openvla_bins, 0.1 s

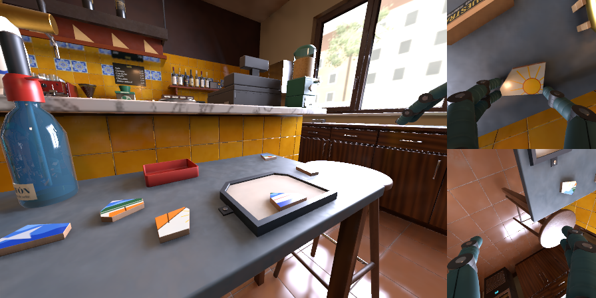R 390 -25 241, 16 79 59, -22 -55 80, 126, tips 0 -75 146, 12 74 147, -12 74 147. L -710 125 222, -1 98 20, -100 -1 3, 68, tips 0 44 146, 12 -40 147, -12 -41 147. Base. Camera 186, 0 -98 -21

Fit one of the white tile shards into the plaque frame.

128 128 128 128 128 128 255 128 128 128 128 128 128 128 128 128 128 128 128 128 128 128 118 128 128 128 128 128 128 128 128 128 128 128 128
